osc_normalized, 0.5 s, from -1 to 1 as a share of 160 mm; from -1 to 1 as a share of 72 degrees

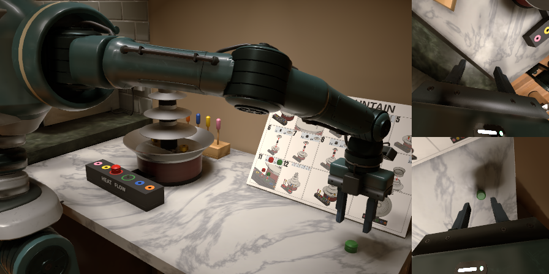R 411 -607 69, -1 0 -100, -7 -100 0, 46. L 409 280 212, 4 -8 -100, -86 -50 1, 64. Base. Camera -318 -813 487, 73 60 -32, 64 -77 1

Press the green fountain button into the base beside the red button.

[0.006, -0.017, -0.086, 0.001, 0.000, -0.007, 0.37, 0.000, 0.000, 0.000, 0.000, 0.000, 0.000, -0.16, 0.000, 0.000, 0.000]
